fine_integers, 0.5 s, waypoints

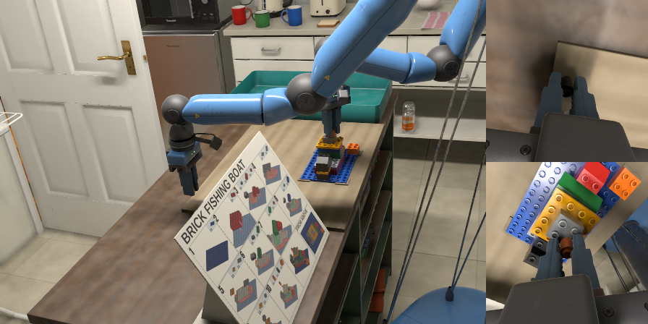R 352 176 992, 1 -1 -100, -31 -95 0, 15. L 511 560 929, 0 0 -100, 45 -89 0, 14. Base. Camera -580 1247 1657, 69 -55 -46, -67 -74 -11
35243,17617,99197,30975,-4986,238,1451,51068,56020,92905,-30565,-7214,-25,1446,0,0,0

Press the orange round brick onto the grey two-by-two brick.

35351,17761,99211,31039,-4991,40,0,51145,56084,92822,-30559,-7211,-39,0,-7,-10,-4
